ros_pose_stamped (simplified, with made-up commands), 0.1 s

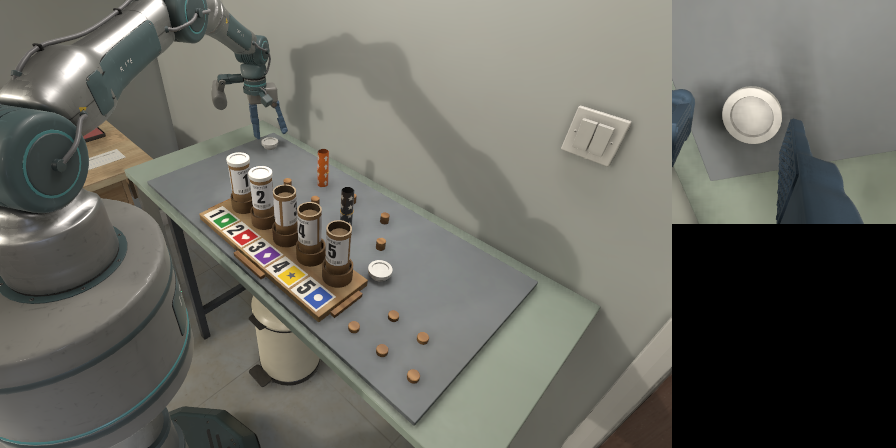R 502 571 62, 0 -1 -100, -99 15 0, 66. Base. Camera 191 -571 667, 35 69 -63, 90 -43 3
pose: {position: {x: 0.5022, y: 0.5706, z: 0.0622}, orientation: {x: 0.652, y: -0.759, z: 0.001, w: 0.002}}
gripper: {position: 0.0660}
base: {forward: 0.0000, left: 0.0000, turn_left: 0.000}

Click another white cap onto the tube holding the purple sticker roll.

pose: {position: {x: 0.5026, y: 0.5712, z: 0.0573}, orientation: {x: 0.651, y: -0.759, z: 0.001, w: 0.002}}
base: {forward: -0.0001, left: 0.0002, turn_left: 0.000}
